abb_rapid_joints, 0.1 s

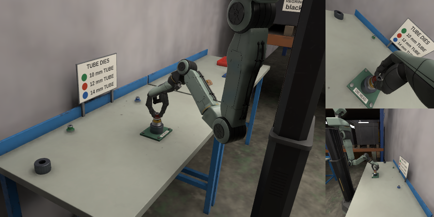R joints 33 -4 126 24 -93 -36, 462 -135 109, -1 0 -100, 98 18 -1, 14, tips 19 36 149, 31 69 151, 8 71 150, -13 52 68. Torso joints 748. Camera -111 955 684, 41 -82 -41, -88 -47 6
MoveAbsJ [33.4,-4.3,125.7,24.2,-92.7,-36.2], vmax, fine, tool0;
g_MoveTo 14.3;
Set_thumb [19.3,36.3,148.6];
Set_index [31.0,68.5,150.7];
Set_middle [8.0,70.8,149.6];
Set_ring [-13.3,51.8,67.9];
Set_torso [748.3];

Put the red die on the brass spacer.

MoveAbsJ [33.4,-4.6,125.2,24.2,-92.0,-36.5], vmax, fine, tool0;
g_MoveTo 0.4;
Set_thumb [21.1,48.3,145.5];
Set_index [29.4,61.8,148.4];
Set_middle [7.6,65.4,147.6];
Set_ring [-13.3,51.2,67.8];
